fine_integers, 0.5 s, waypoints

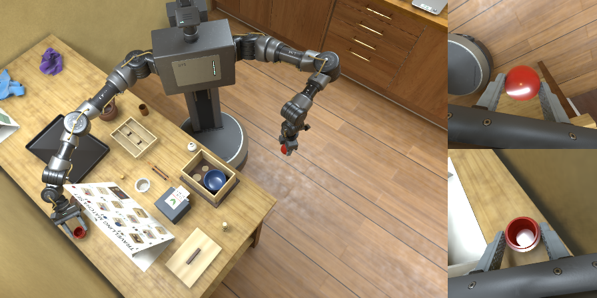R 700 -645 41, 67 23 -71, 33 -94 0, 54. L 486 358 64, 0 0 -100, 100 2 0, 53. Base. Camera 1164 4 1453, -47 4 -88, 17 98 -5
69986,-64483,4071,-27481,-4661,-11420,5362,48603,35760,6384,21946,22424,21,5286,0,0,0

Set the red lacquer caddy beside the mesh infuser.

69887,-64571,5935,-27496,-4652,-11426,4884,48591,35781,6383,21946,22422,21,4902,18,1,1
